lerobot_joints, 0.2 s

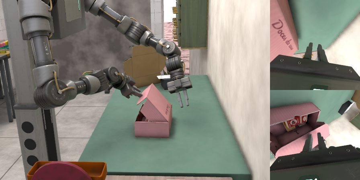R joints 10 23 -59 110 -5 -42 62, 411 18 173, 53 62 -58, -39 78 48, 18. L joints 51 8 -67 47 -44 -9 6, 628 8 122, 24 -56 -80, 95 -4 31, 18. Torso joints 923. Base. Camera 625 -1441 654, -15 94 -30, 99 14 -4
{"right_j1.pos": 9.9, "right_j2.pos": 22.7, "right_j3.pos": -58.9, "right_j4.pos": 110.0, "right_j5.pos": -4.9, "right_j6.pos": -41.6, "right_j7.pos": 61.6, "right_grip.pos": 16, "left_j1.pos": 51.4, "left_j2.pos": 8.2, "left_j3.pos": -66.9, "left_j4.pos": 47.1, "left_j5.pos": -44.5, "left_j6.pos": -9.0, "left_j7.pos": 5.7, "left_grip.pos": 16, "t1.pos": 923.4, "forward.pos": 0.0, "left.pos": 0.0, "turn_left.pos": 0.0}

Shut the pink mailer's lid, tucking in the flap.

{"right_j1.pos": 10.0, "right_j2.pos": 22.6, "right_j3.pos": -58.9, "right_j4.pos": 109.9, "right_j5.pos": -5.0, "right_j6.pos": -41.6, "right_j7.pos": 61.7, "right_grip.pos": 16, "left_j1.pos": 51.2, "left_j2.pos": 7.7, "left_j3.pos": -67.2, "left_j4.pos": 45.5, "left_j5.pos": -43.9, "left_j6.pos": -8.2, "left_j7.pos": 4.8, "left_grip.pos": 53, "t1.pos": 923.3, "forward.pos": 0.0, "left.pos": 0.0, "turn_left.pos": 0.0}
